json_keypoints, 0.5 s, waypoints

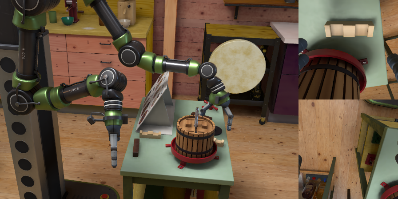R 338 -300 188, 0 0 -100, -26 97 1, 126, tips 0 -75 146, 12 74 147, -12 74 147. L 683 96 105, -6 -16 -99, 94 -33 -1, 109, tips 0 64 145, 12 -62 147, -12 -62 146. Base. Camera 606 -1233 856, -14 89 -44, 99 17 2
{"right": {"points": [338.4, -300.1, 308.4, 356.8, -370.1, 188.1, 319.3, -228.9, 188.8], "thumb": [0.0, -74.9, 145.6], "index": [11.5, 73.7, 146.7], "middle": [-11.5, 73.7, 146.7]}, "left": {"points": [690.6, 115.2, 223.5, 743.7, 74.7, 104.7, 622.1, 117.9, 105.7], "thumb": [0.0, 63.7, 145.5], "index": [11.5, -62.5, 146.9], "middle": [-11.5, -62.5, 146.5]}, "base": [0.0, 0.0, 0.000]}

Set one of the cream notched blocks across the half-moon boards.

{"right": {"points": [338.3, -300.3, 308.3, 356.8, -370.4, 188.0, 319.2, -229.2, 188.6], "index": [11.5, 73.6, 146.8], "middle": [-11.5, 73.6, 146.8]}, "left": {"points": [690.0, 119.7, 165.3, 747.1, 82.9, 47.0, 621.6, 115.2, 47.4], "thumb": [0.0, 63.9, 145.4], "index": [11.5, -62.8, 146.9], "middle": [-11.5, -62.8, 147.0]}, "base": [0.0, 0.1, 0.000]}
